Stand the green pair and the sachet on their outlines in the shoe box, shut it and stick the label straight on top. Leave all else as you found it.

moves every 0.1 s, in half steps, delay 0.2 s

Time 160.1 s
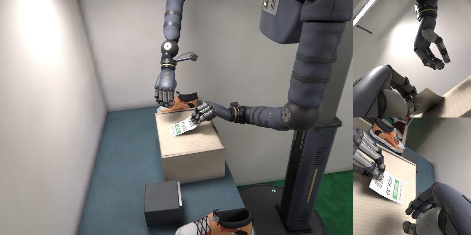C531 R486626481497600500481499402010t515534624i521559625m504560625r487560622l473562609e507516552 L509637462411543484543590500000t515458623i521447625m504447624r487451620l472449609e580599402

L501502498502500501500
hold
L500500500
R501500498
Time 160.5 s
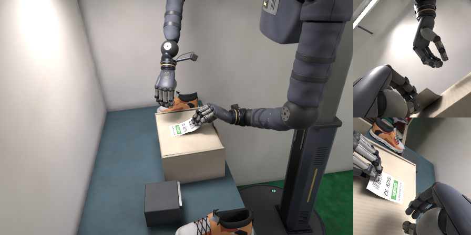C531 R486626481497600500481499402010t515534624i521559625m504560625r487560622l473562609e507516552 L510638462411542484542591500000t515458623i521447625m504447624r487451620l472449609e580599403

R502506487
R505512474
R507518458
R508522443
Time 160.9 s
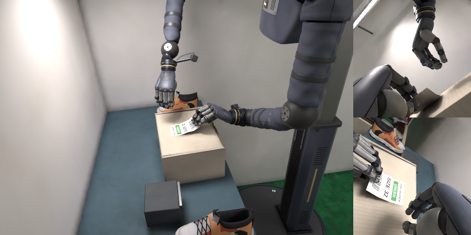C531 R486628478497600500481499402010t515534624i521559625m504560625r487560622l473562609e506518549 L510638462411542484543591500000t515458623i521447625m504447624r487451620l472449609e580599403

R511526436500500497500
R512528438
R510534450
R508536463 Lt500493498i500508497
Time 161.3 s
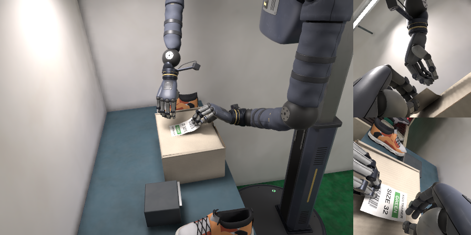C531 R489633465499600500481499402010t515534624i521559625m504560625r487560622l473562609e504523537 L509638462411542484543590501000t515458623i521447625m504447624r487451620l472449609e580599403

R506534479
R503530490
R502522497
R500514500
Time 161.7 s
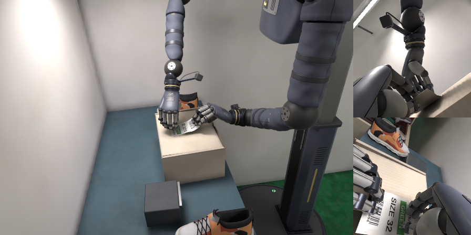C531 R490641460499600500481499402010t515534624i521559625m504559625r487560622l473562609e504531532 L509638462411542484543590500000t515459624i521448625m504448624r487451620l472449609e580599403

R500514503 Lt501491497i499506498l500501500
hold
hold
Rt500500501i501501501 Lt500495498i500503498m500502499
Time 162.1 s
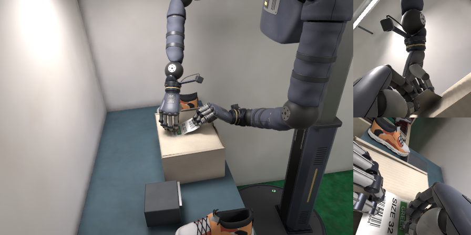C531 R490641459498600500481499402010t515534624i521559625m504559625r487560622l473562609e504531531 L510638462411542484542591500000t515459624i521448625m504448624r487451620l472449609e580599403

Lt500501500i501500500m500501500l500499500
Rm499501501 Lt500502500i500498500m500498500r500498500l500498500
Rt499500500 Lt500503500i500497500m500497500r500497500l500496500
Lt500503500i500496500m500495500r500495500l500495500
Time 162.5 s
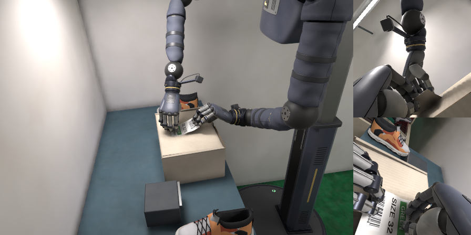C531 R490641459498600500481499402010t516535625i521559625m504559625r487560622l473562609e504531531 L510638462411542484542591500000t515461624i521447625m504448624r487451620l472449609e580599403

Rm500501500 Lt500507500i500493500m500493500r500492500l500491500
Ri500501500 Lt500507500i500493501m500493501r500491501l500489500
Lt500507500r500491501l501493500
Lt500505500m500497501l501495500
